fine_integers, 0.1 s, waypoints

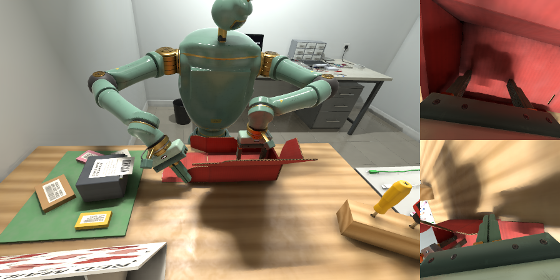R 621 -155 35, 24 56 -79, -1 -81 -58, 2. L 520 84 15, 1 0 -100, -1 -100 0, 78. Base. Camera 1044 -143 498, -80 11 -59, 9 99 5
62107,-15506,3477,-25039,1175,-3031,152,51959,8444,1492,-31367,145,-177,7846,0,0,0

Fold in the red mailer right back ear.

59669,-14098,3301,-26415,1075,-3346,1651,51915,8371,334,-31203,213,17,7972,0,0,0
